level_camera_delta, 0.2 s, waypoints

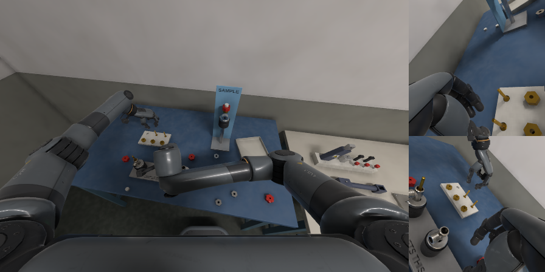R -147 539 279, 0 100 0, -27 0 96, 20, tips 17 21 123, 26 71 125, 6 44 75, -13 40 67. L -314 604 552, 0 100 0, -86 0 -51, 25, tips 17 -26 124, 25 -67 125, 6 -67 124, -13 -40 67. Base. Head 0 52. Camera 697, 0 79 62, 100 0 0

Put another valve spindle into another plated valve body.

R500500500500500500501t500500500i500500500m500500500r500500500 L506523491500500500499t500500500i500500500m500500500r500500500 B500500500
